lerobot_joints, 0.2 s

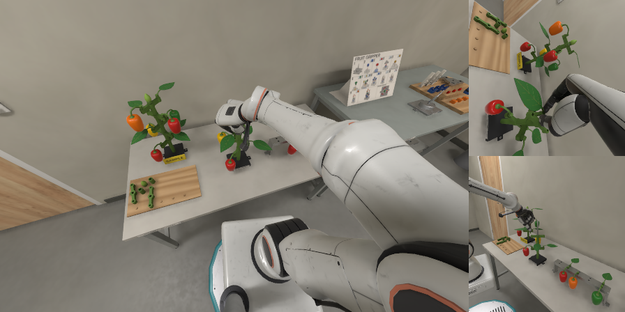R joints -7 -21 134 23 31 -90, 519 101 312, 39 -24 -89, 53 85 1, 0, tips 21 53 175, 23 80 177, 9 63 89, -14 60 80, -31 59 72. Torso joints 463. Base. Camera 14 150 801, 60 -6 -80, -9 -100 0
{"j1.pos": -7.5, "j2.pos": -20.5, "j3.pos": 133.7, "j4.pos": 23.1, "j5.pos": 30.8, "j6.pos": -90.2, "grip.pos": 0, "thumb_x.pos": 21.4, "thumb_y.pos": 53.0, "thumb_z.pos": 175.1, "index_x.pos": 23.2, "index_y.pos": 80.2, "index_z.pos": 176.8, "middle_x.pos": 9.2, "middle_y.pos": 63.3, "middle_z.pos": 88.8, "ring_x.pos": -14.1, "ring_y.pos": 60.3, "ring_z.pos": 79.7, "little_x.pos": -31.0, "little_y.pos": 59.3, "little_z.pos": 72.3, "t1.pos": 463.3, "forward.pos": 0.0, "left.pos": 0.0, "turn_left.pos": 0.0}

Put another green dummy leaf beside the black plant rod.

{"j1.pos": -6.6, "j2.pos": -19.5, "j3.pos": 133.8, "j4.pos": 27.7, "j5.pos": 29.8, "j6.pos": -94.3, "grip.pos": 0, "thumb_x.pos": 23.6, "thumb_y.pos": 70.6, "thumb_z.pos": 169.0, "index_x.pos": 25.6, "index_y.pos": 63.5, "index_z.pos": 169.6, "middle_x.pos": 9.1, "middle_y.pos": 63.3, "middle_z.pos": 88.7, "ring_x.pos": -14.3, "ring_y.pos": 60.6, "ring_z.pos": 79.6, "little_x.pos": -30.4, "little_y.pos": 59.3, "little_z.pos": 72.2, "t1.pos": 463.3, "forward.pos": 0.0, "left.pos": 0.1, "turn_left.pos": 0.0}
